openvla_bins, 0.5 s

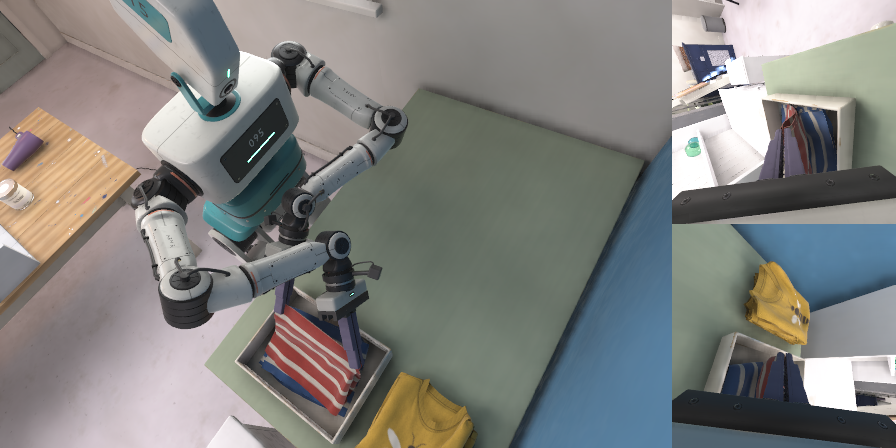R 43 297 861, 19 98 10, -55 20 -81, 3. L -131 200 955, -18 96 23, 52 -11 85, 4. Base. Camera 1004, -20 -49 -85

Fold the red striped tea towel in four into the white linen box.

135 128 142 130 128 126 0 137 127 144 139 134 121 0 128 128 128
